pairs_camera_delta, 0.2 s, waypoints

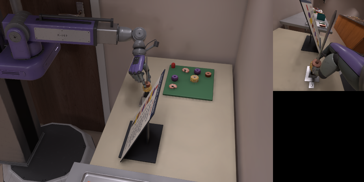R 46 -36 1495, 39 84 39, -50 55 -68, 10, tips 15 24 122, 15 66 123, 7 32 71, -8 29 64, -17 31 57. Base. Camera 1030, -3 -78 -63

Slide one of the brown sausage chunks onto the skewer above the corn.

position x=+0 y=+0 z=+0 grip=-10 thumb thumb_x=+1 thumb_y=+8 thumb_z=-2 index index_x=+0 index_y=-4 index_z=-1 middle middle_x=+0 middle_y=+0 middle_z=+3 ring ring_x=+0 ring_y=+0 ring_z=+2 little little_x=+0 little_y=+0 little_z=+2 | base forward=+0 left=+0 turn_left=+0.0
